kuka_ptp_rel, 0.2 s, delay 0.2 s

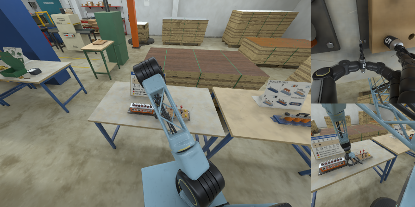R joints -21 53 -25 104 25 43 100, 650 8 23, -23 -6 -97, -44 -88 16, 11, tips 0 -19 157, 30 96 176, 0 15 160, -30 106 172. Torso joints 604. Camera 20 187 908, 69 -14 -71, -20 -98 0

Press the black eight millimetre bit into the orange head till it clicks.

PTP_REL {A1 -0.87, A2 -6.02, A3 -0.52, A4 6.16, A5 2.74, A6 -7.95, A7 -4.78}
GRIP(0.2)
SET_middle({middle_x 0.0, middle_y -0.9, middle_z -1.3})
SET_ring({ring_x 0.0, ring_y -1.2, ring_z 0.2})
